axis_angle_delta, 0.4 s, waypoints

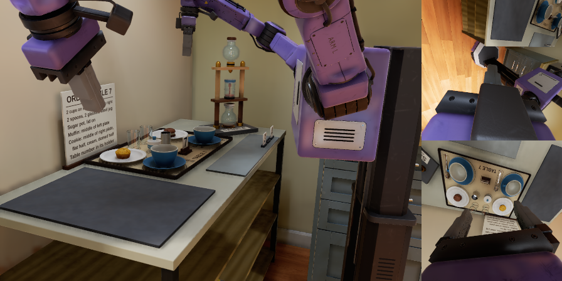R 509 -390 412, 7 -3 -100, -18 98 -4, 94. L 458 481 368, -7 -53 -85, -22 -82 53, 0. Base. Camera 201 1000 464, 15 -95 -26, -99 -16 2

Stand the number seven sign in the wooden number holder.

done
